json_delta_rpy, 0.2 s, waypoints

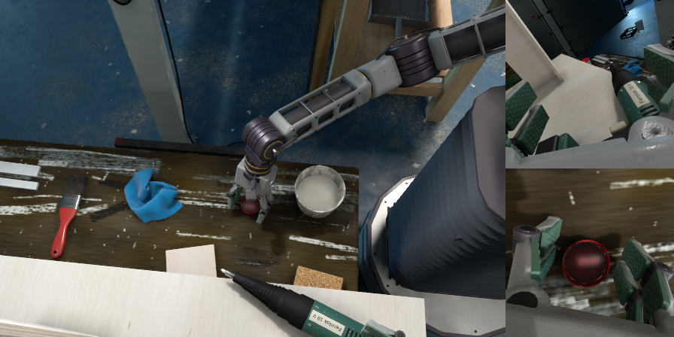R 682 72 32, 14 35 -93, 93 -37 0, 71. L 481 413 350, 90 -43 -7, -43 -88 -19, 112. Camera 602 428 1075, 7 -40 -91, -99 -10 -3

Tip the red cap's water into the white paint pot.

{"right": {"position": {"x": -1.4, "y": -1.4, "z": 1.3}, "rotation": {"roll": 9.5, "pitch": -3.8, "yaw": -0.3}}, "left": {"position": {"x": -0.1, "y": -0.2, "z": 0.1}, "rotation": {"roll": 0.1, "pitch": -0.1, "yaw": 0.0}}}
